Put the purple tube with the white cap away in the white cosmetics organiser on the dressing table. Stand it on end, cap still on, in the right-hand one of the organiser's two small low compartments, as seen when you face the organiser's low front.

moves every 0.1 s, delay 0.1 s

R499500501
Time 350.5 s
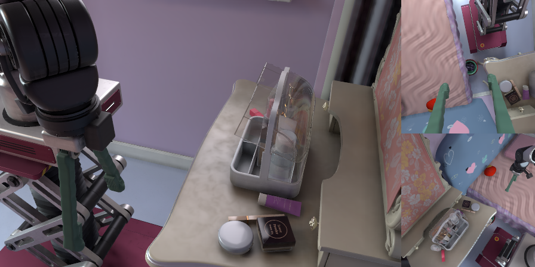C537 R460603337499600500532500595096e415489398

R501502505500500499500
R506505511499500497489
R513509520498500494500
R519514529497499492492
R523517534497499490500
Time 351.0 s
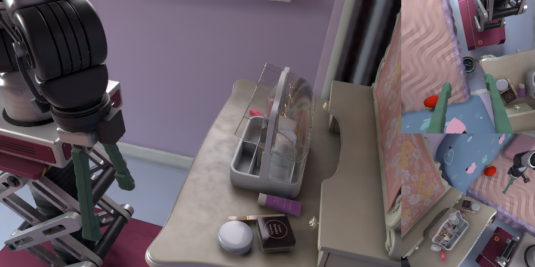C537 R466608345507600498532500595077e415487402

R525519538497499489492
R525519539497499489500
R525519538497499489492
R526519538497499489500
R526520539497499489492
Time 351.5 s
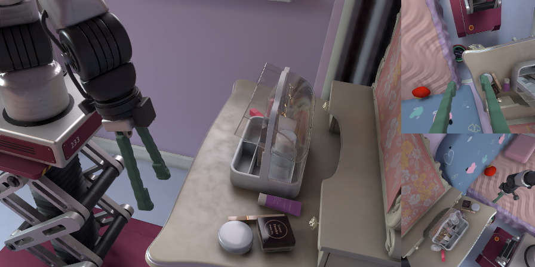C537 R479618364524597492530500595061e415486406

R526520539497500489500
R526519538497500488493
R526519537497499488500
R527520537497499488491
R530522535497499489500
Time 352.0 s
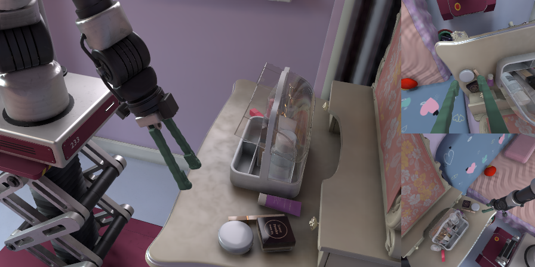C537 R494629385543589487529500596041e423489403

R532523531496499489500
R534524522496499489500
R538526514497499488500
R539525504497500489500
R538524498497500491500
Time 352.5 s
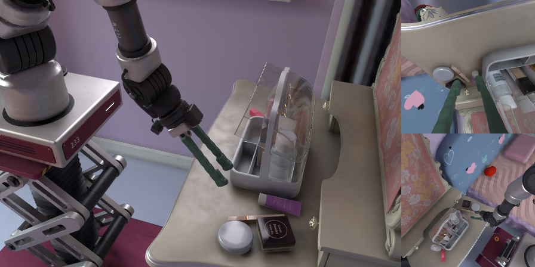C537 R516644397562576482529500596037e451510393

R530519496498500493500
R521513495498500495500
R511506496499500496500
hold
hold
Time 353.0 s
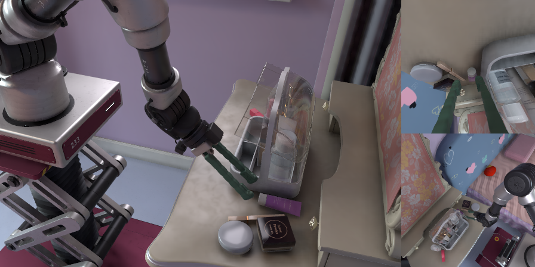C537 R527651396568571480528500596037e459521390

R499499499
hold
R502503501
R507507502
R512512503
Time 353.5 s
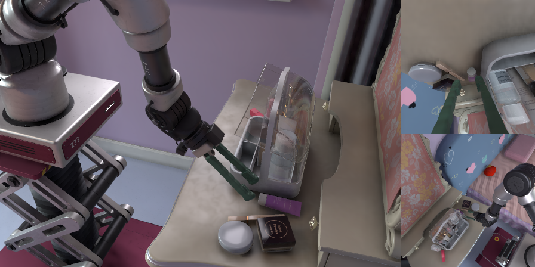C537 R528652396568570480528500596037e460522389

R514515502
R514515500
R513513498
R511511497
R508509497499500500482
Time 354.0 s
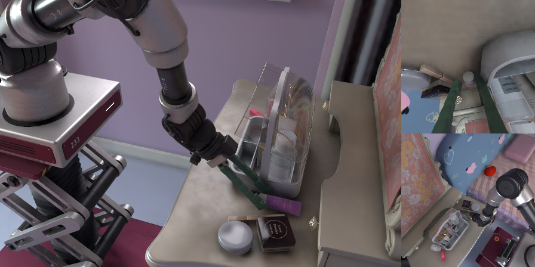C537 R536660396568570480528500596037e466529390

R504505499e508515498
R501501501e506511499
R499500501
hold
hold
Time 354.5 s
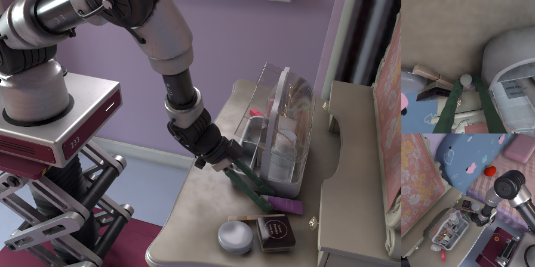C537 R538662396568570479528501596027e468532389

hold
R495497501501501500500
R490493502502502500500
R486487503506505499500
R482484503511510498500
R477481504517517498500
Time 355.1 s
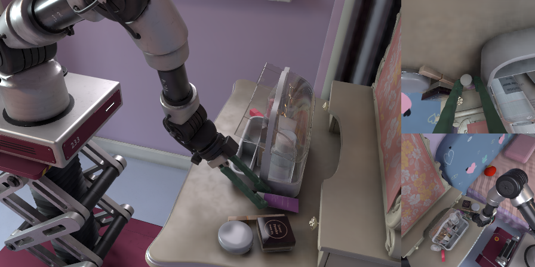C537 R534659396567571480532496595027e465529388

R473479505523522497500
R471477505528528496500
R472478505531532496500e469493476
R472478506532535497500e468493479
R472477506532536497500e469491484
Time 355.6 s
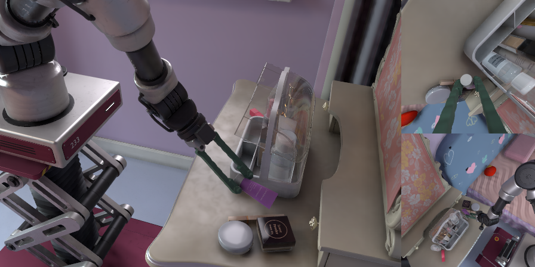C537 R521648399562576483568458559027e449520379

R473477510531536498500e472490490
R475478515531537498500e478491495
R481481522530537498500e488496498
R488483527528538499500e499501498
R495488531527538498500e511511495
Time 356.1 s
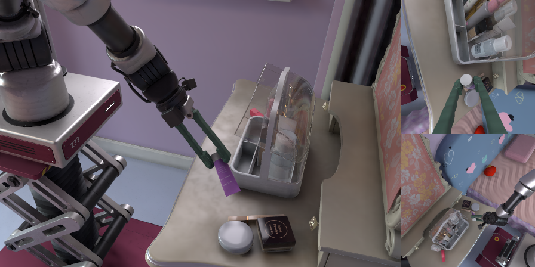C537 R508636405555583489579444473027e431512374

R501492535526538496500e520522491
R506494536526539494500e526531488
R510494533525538493500e530537488
R519495526525538490500
R526497517524536488500
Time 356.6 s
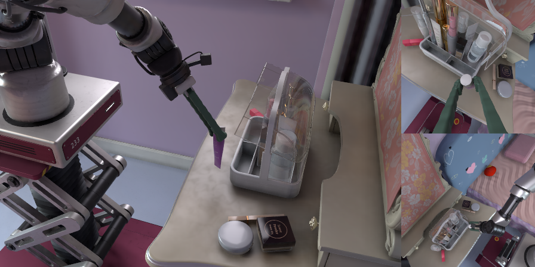C537 R509631423553584491529472408027e438522370

R527498509522532487500
R524498504517525486500e520547487
R517498502510515488500e515540490
R511498501506509490500e512530495
R505498500502505494500
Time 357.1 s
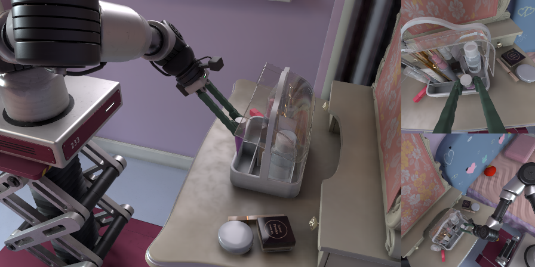C537 R522630428566575489476507403027e449542364

hold
hold
hold
hold
hold
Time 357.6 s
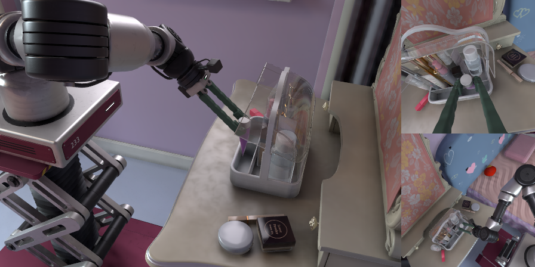C537 R524630428569571488472510404027e450545364

R498499502
R497499502
hold
hold
hold
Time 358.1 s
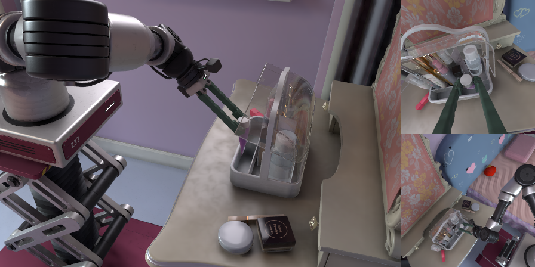C537 R524630428569571488473510404027e450545364

R499506502500499500500
R499514502
R499520502
R499523501
R498521501
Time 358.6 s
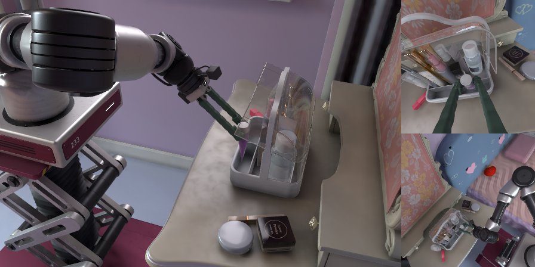C537 R524635428569572489473510404027e453550364

R498517501
R499513501
R499509501
hold
R498501501501500500500
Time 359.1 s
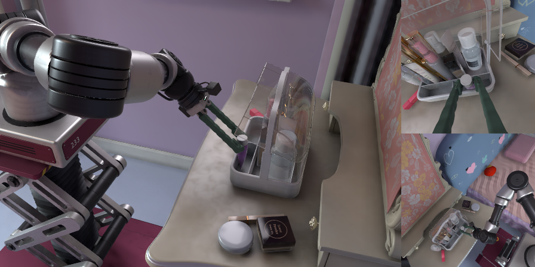C537 R524644429569571488473510404027e456558363

hold
hold
R499499500500500500500
hold
hold
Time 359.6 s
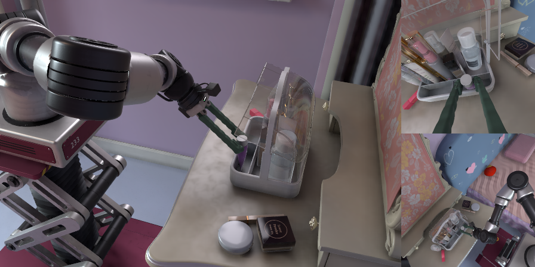C537 R524644428569571489473511404027e455558363

hold
R499499501500500500521
hold
hold
hold
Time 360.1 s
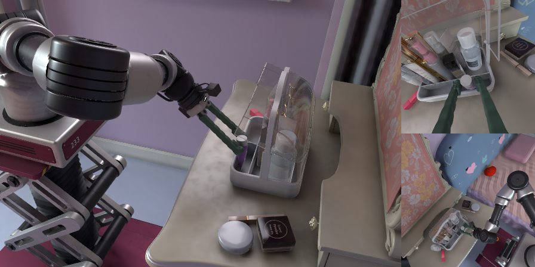C537 R524644428569571489473511404044e455558363

hold
R494496503500500502500
R489490505500500504500
R482481507501500507500
R476474509502500510500
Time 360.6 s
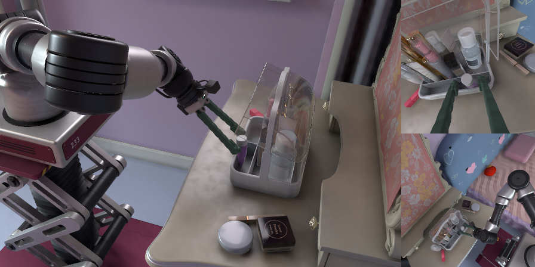C537 R521641430566574489473510404048e454551364

R474471510502500511500
R474471510502500511500e486465506
R479477508502500509500
R485484506502500507500
R491491504
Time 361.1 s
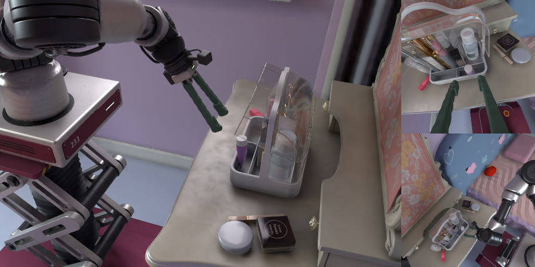C537 R510629433553584491471508405048e447534367

hold
hold
hold
hold
hold
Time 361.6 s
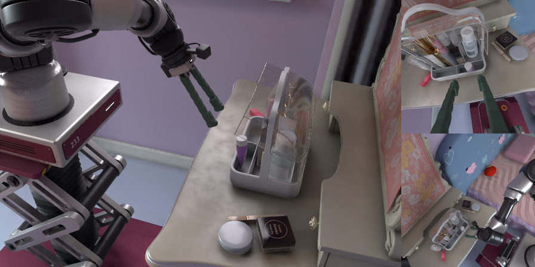C537 R508627434550586492471508405048e445531368

R499499501
hold
hold
hold
hold
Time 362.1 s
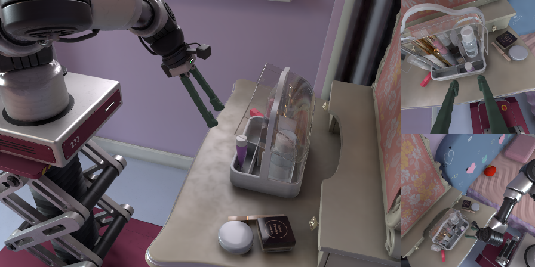C537 R508627434550586492471508405048e445531368

hold
hold
hold
hold
hold
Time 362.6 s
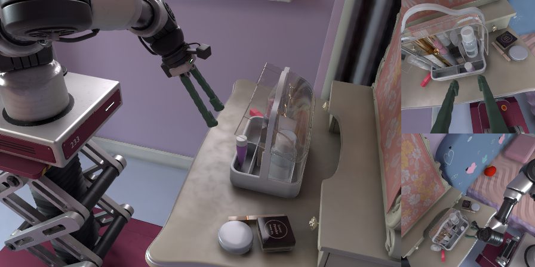C537 R508627434550586492471508405048e445531368

hold
hold
hold
hold
hold
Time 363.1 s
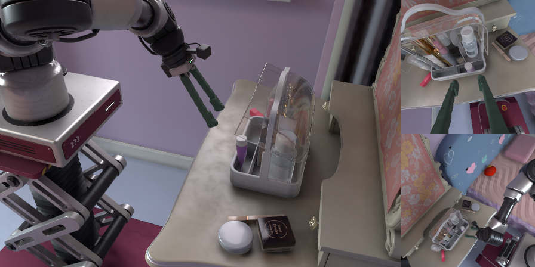C537 R508627434550586492471508405048e445531368

done
